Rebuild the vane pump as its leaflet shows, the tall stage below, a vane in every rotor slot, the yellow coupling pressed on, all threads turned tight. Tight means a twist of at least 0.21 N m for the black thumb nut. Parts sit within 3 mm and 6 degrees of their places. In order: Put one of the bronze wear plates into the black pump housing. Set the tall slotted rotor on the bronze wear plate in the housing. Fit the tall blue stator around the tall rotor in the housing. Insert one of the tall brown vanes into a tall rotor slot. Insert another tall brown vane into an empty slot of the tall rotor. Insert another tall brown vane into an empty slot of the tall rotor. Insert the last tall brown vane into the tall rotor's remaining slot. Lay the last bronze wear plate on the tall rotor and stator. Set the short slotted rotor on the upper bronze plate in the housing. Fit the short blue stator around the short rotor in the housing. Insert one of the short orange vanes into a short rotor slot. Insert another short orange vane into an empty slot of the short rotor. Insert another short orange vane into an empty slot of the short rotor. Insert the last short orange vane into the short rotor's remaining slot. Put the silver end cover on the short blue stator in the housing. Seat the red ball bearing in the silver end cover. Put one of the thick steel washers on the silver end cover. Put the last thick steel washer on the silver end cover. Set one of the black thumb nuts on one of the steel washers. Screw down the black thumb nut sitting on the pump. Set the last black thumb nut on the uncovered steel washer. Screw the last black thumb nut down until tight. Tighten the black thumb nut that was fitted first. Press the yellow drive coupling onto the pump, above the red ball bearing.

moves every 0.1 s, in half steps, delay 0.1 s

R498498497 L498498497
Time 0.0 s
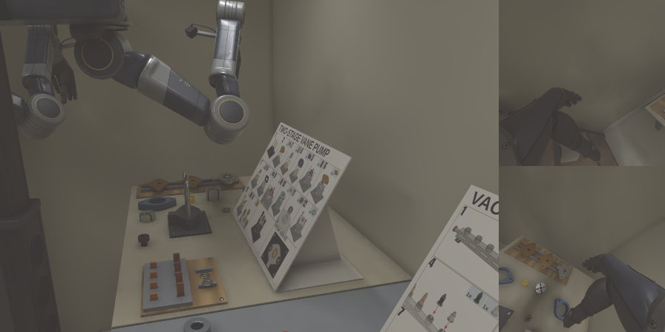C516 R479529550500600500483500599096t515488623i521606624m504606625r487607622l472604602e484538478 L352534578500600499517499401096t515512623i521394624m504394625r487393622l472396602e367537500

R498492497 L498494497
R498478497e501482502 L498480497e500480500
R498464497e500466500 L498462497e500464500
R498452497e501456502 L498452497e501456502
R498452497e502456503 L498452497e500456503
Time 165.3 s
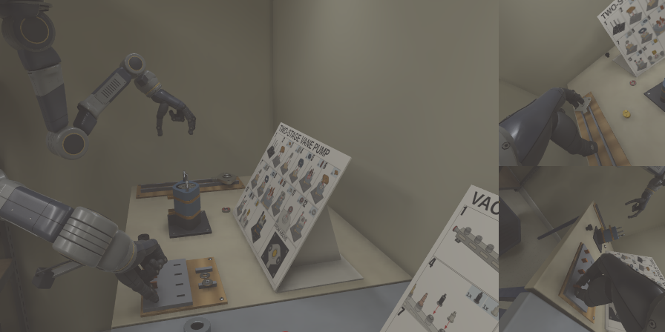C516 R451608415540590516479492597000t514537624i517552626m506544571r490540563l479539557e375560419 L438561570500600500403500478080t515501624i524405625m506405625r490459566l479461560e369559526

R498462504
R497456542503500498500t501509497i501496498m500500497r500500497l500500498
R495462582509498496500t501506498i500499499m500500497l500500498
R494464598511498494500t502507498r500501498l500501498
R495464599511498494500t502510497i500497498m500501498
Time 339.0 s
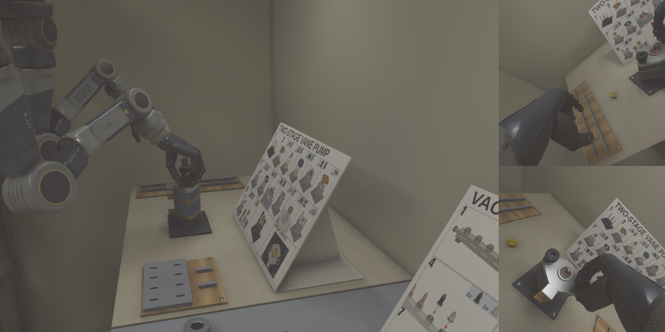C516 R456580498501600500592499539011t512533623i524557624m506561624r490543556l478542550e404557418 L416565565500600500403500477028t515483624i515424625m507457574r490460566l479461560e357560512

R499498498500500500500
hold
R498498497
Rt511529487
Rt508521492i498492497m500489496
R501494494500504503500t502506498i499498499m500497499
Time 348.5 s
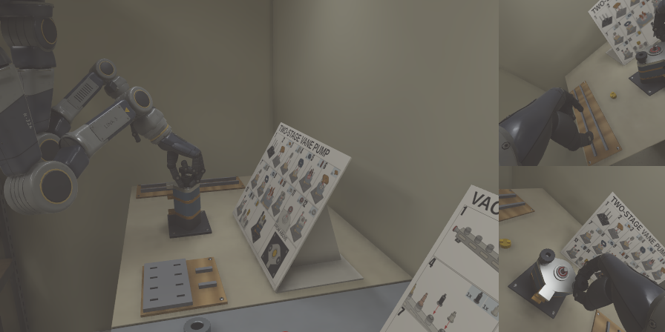C516 R456580496500600499596500529012t516533624i524561624m510559625r490540563l479539557e405557420 L416565565500600500403500477028t515483624i515424625m507457574r490460566l479461560e357560512

R497492502502542499500t505538480r500500497l500500498
R498492501503542500500t508538480m495481490l500500498
R498492501503542500500
R499492498501542502500t513537481r500501498l500501498
R502490499500542500500m500483491r500501498
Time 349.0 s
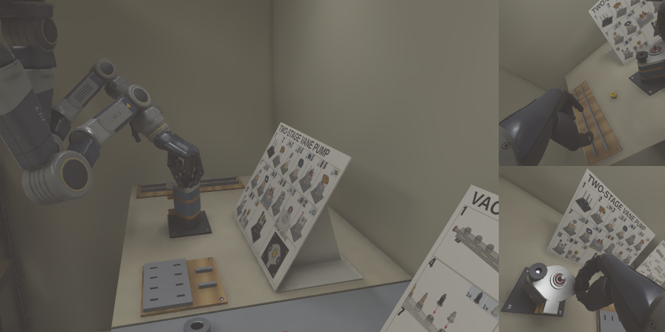C516 R456580497500600500600500491009t509535623i523560624m505558624r490540559l479540553e409555427 L416565566500600500403500477028t515483624i515424625m507457574r490460566l479461560e357560512

R503490500502542499500i497482493m501487493e525482536
R502488499502540499500t516535482m502489495r500501498l500501499
R503488498500526500500
Ri496483493m500488493r499501499l500501499
Rt517534482i496481492r499502499
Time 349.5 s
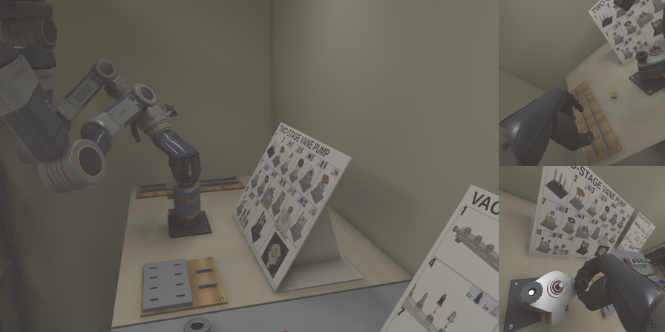C516 R456581496500600500591500458006t508537622i525561624m506555623r490541556l478541551e413551434 L416565565500600500403500477028t515483624i515424625m507457574r490460566l479461560e357560512

hold
R499498498500500500500
R498498501t516535481i495480491m497488493
hold
Rt507531483i496482493m498490495
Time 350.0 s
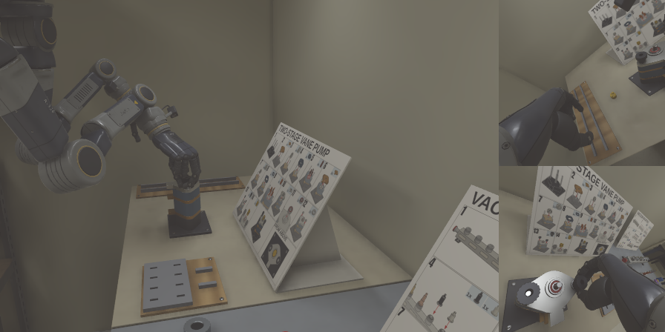C516 R455581495499600499590501457000t513542621i524559624m507549620r490543556l478542551e413552434 L416565565500600500403500477028t515483624i515424625m507457574r490460566l479461560e357560512

Rt502519490i499487496m500498500
Rt503516491i500486495
Ri499485494m500499501
Rt504508494i499485494
R501496522t504507495i499486495m500499500
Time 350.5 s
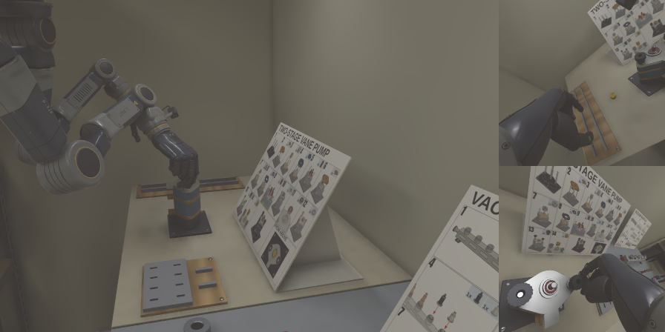C516 R455581493499600499590500455000t514562612i522555623m505540617r490543555l478542551e413552434 L416565565500600500403500477028t515483624i515424625m507457574r490460566l479461560e357560512

R504492525503496498500t501493502i500496498m500508503r500499502l501499502
R501490524t499470510i501508501m499522507r500498506l501499503
R499490526503496498500t498459511i501518502m499530508r501496508l500499505
Rt498458512i501517502m500528509r500498508l500499504
R488504517498496501500t500454512i499511501m500518503
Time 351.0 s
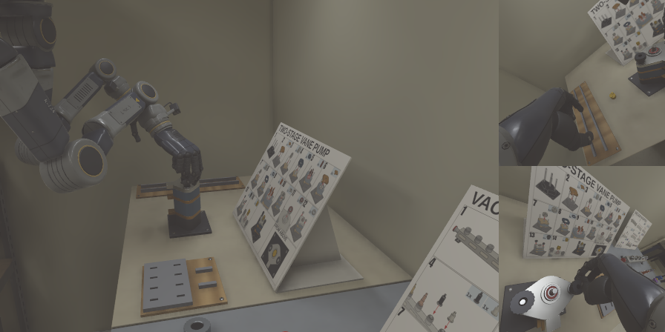C516 R458579495501600501589500455000t515558612i526564625m504555622r490541561l479541554e414551435 L416565565500600500403500477028t515483624i515424625m507457574r490460566l479461560e357560512

R479506516498496501500t503451511i499503500m501507501r500500502l500500502
Rt505447510m501504500r500501501l500500502
R472508519500496503500t507444508i499499499m501501500
R470512520498496504500t506442507m501500500
Rt505443506
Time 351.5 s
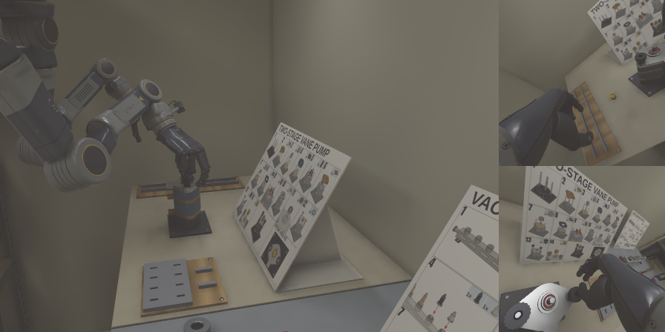C516 R460578494502600501588499453011t513547616i525573626m505573625r490540566l478540558e414551435 L417565564500600500403500477028t515483624i515424625m507457574r490460566l479461560e357560511

Rt511443505l501499501
Rt512442505i500499500
R467514523t506467508i500495500m500495500
R471514522t502477507
R479512519t501483507i500495500m500491500
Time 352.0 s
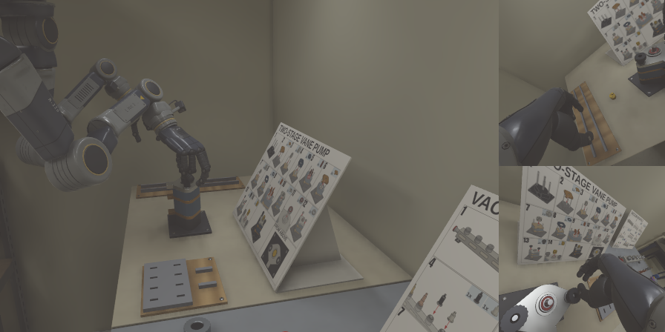C516 R460577493501600500588499452010t514546618i524571625m506572625r490541566l479539559e415550436 L417565564500600500403500477028t515483624i515424625m507457574r490460566l479461560e357560511

R488508514t502483508i500495500m500495500
R495506506i500495500m500495500
R500504503i500495500m500497500
R503504500t504481507i500498500
R504504499t505479506i500498500
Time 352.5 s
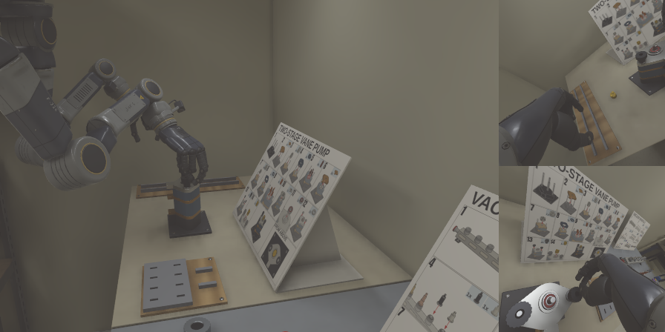C516 R460577494501600500589500454000t511549619i524563625m506563625r490541566l479539559e415550435 L416565565500600500403500477028t515483624i515424625m507457574r490460566l479461560e357560512

R503502500t507479506
R503500500t508479505
R501496502500498500500t509480504
R498490504t509481504
R495482506t510483503
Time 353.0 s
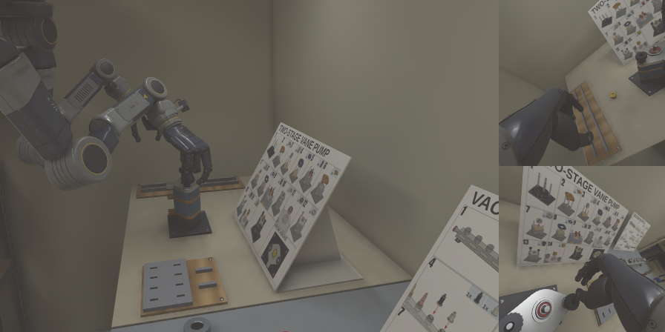C516 R463576492500600500589500454011t512536623i524561625m506562625r490541566l479539559e416550434 L416565565500600500403500477028t515483624i515424625m507457574r490460566l479461560e357560512

R490474510t510484503
R484474512t510484502
R486490505t503491501
Rt495508499
Rt493512498
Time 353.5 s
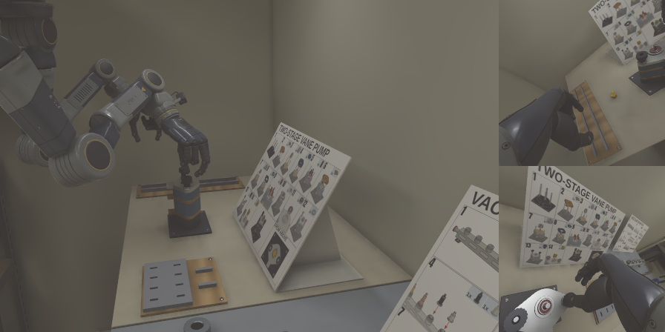C516 R462572494501600500589499455028t522519626i524561625m506562625r490541566l479539559e417549436 L416565566500600500403500477028t515483624i515424625m507457574r490460566l479461560e357560512

Rt494511498
hold
hold
R496490498
R497480500i500501500m500501500
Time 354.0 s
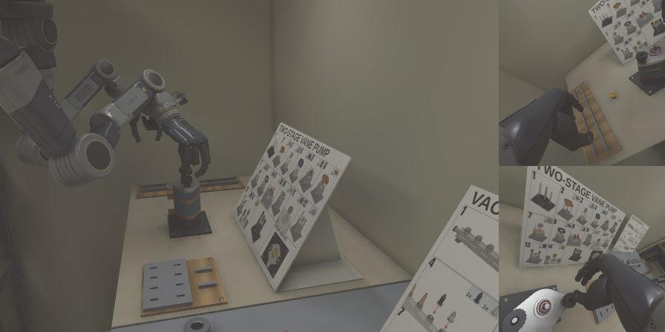C516 R462572494500600500589500455015t515531624i524561625m506562625r490541566l479539559e417549436 L416565565500600500403500477028t515483624i515424625m507457574r490460566l479461560e357560512

R497482500500490500500
R496494498500476500500t500499500i500502500
R494500499500468500500m500501500
R494500499500466500500t500498500i500502500m500502500
R494502499500462500500t500498500
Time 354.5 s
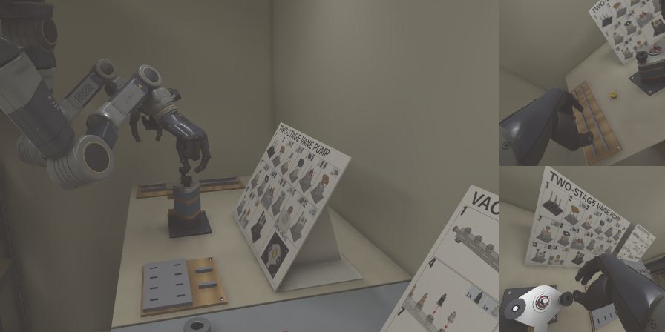C516 R461569494500600500596500472017t515531624i524563625m506563625r490541566l479539559e416551432 L416565566500600500403500477028t515483624i515424625m507457574r490460566l479461560e357560512

R493504500500458500500t500498500m500502500
R493502500502450499500t500498500i500502500m500502500
R491502502502442499500t500498500e483514458
R491504502500438500500t500497500i500503500m500502500
R491504502500438500500t500498500
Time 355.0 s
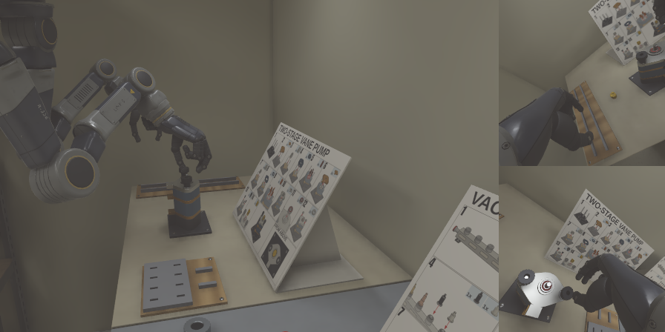C516 R460570495500600500599500514022t515528624i524565625m506566625r490541566l479539559e412554424 L416565566500600500403500477028t515483624i515424625m507457574r490460566l479461560e357560512

R491502502501438502500t500497500i500503500m500503500
R491502502501438502500i500501500m500502500
R491504502502438499500t500497500i500503500m500503500
R491504502502438499500i500502500
R491504502500436500500t500497500i500503500m500503500
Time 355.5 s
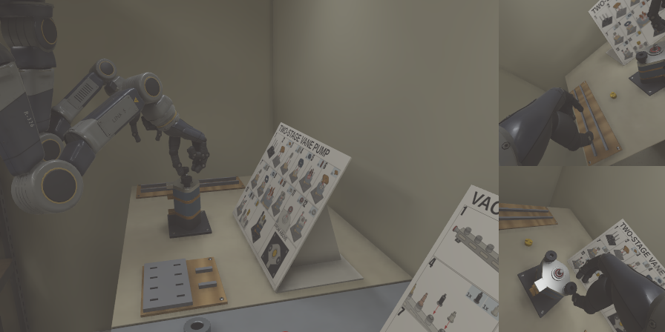C516 R458571496500600500573500568029t515525624i524569625m506569625r490541566l479539559e408556416 L416565565500600500403500477028t515483624i515424625m507457574r490460566l479461560e357560512

R491502502500438500500i500502500
R493500500500458500500
R497500500500482500500
hold
hold
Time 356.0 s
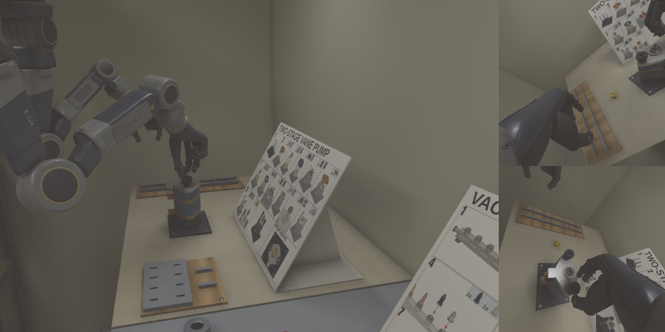C516 R457572497500600500537500593035t514522624i524572625m506572625r490541566l479539559e411555414 L416565565500600500403500477028t515483624i515424625m507457574r490460566l479461560e357560512

hold
hold
R498514497t501500500i500499500
R498530497
R496534498m500499500
R496530498
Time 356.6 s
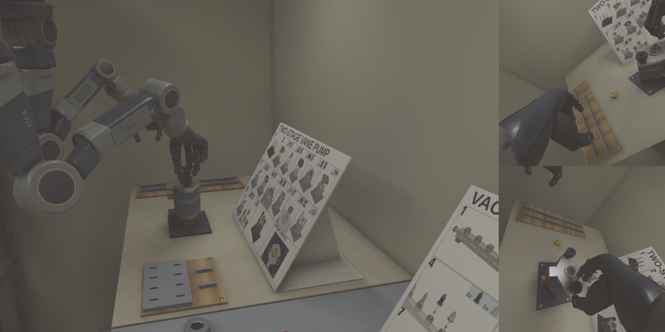C516 R457575497500600500537500593035t515522624i524571625m506572625r490541566l479539559e410556413 L416565565500600500403500477028t515483624i515424625m507457574r490460566l479461560e357560512

R499516498
R499504498
hold
hold
Rt500504500i500495500m500495500
hold
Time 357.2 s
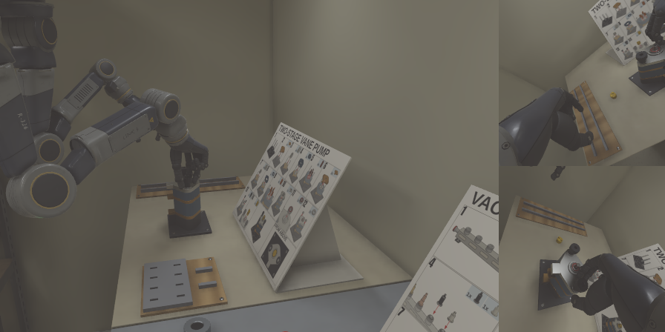C516 R456579497500600500537500593034t515522624i524571625m506571625r490541566l479539559e407556413 L416565565500600500403500477028t515483624i515424625m507457574r490460566l479461560e357560512

Rt500504500i500494500m500495500
Rt500504500i500494500m500495500
Ri500494500m500495500
Rt500504500i500499500m500499500
Rt500501500
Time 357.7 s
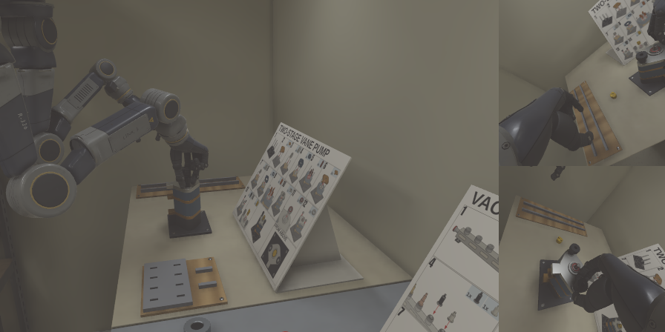C516 R456579497500600500537500593021t515528624i524563626m506564626r490541566l479539559e407556413 L416565566500600500403500477028t515483624i515424625m507457574r490460566l479461560e357560512

Rt500511497i498492497m500494497r500500499l500500499
Rt502523492i497485495m500487494r500500497l500500497
Rt503531487i497481493m499483492
R499496498502510499500r500500497l501501497
R499494498502528499500t503529488i497483494m499486494r500500497l501501498
R499492498502538499500l501501498
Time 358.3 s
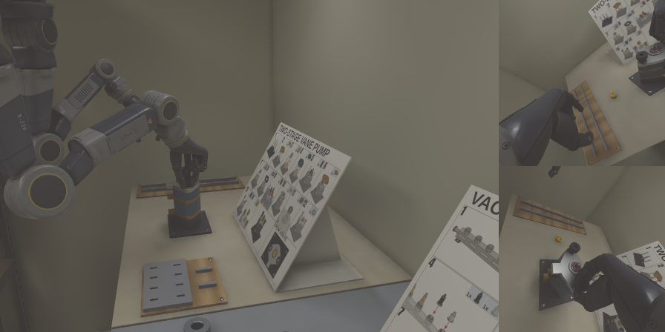C516 R456580496500600500543500590011t516533623i524559625m505558623r490540563l479540556e406557413 L416565565500600500403500477028t515483624i515424625m507457574r490460566l479461560e357560512

R500492500502540499500r500500497l500500498
R502492499500542500500l500500498
R500492497500542500500t507528488r500501497l500500498
R502492496499542498500
R502492496499544498500e513496507
